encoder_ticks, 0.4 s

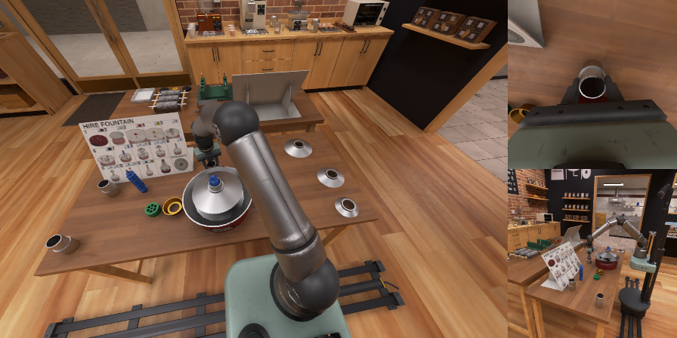R joints -25 46 1 83 -1 51 11, 585 257 68, 0 0 -100, 26 -97 0, 46. Torso joints 443. Base. Camera 8 138 710, 63 -10 -77, -16 -99 0
1764,2572,2055,2995,2041,2625,2170,46,443,0,0,2048

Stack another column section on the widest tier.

1765,2528,2055,2982,2040,2681,2170,36,443,0,0,2048
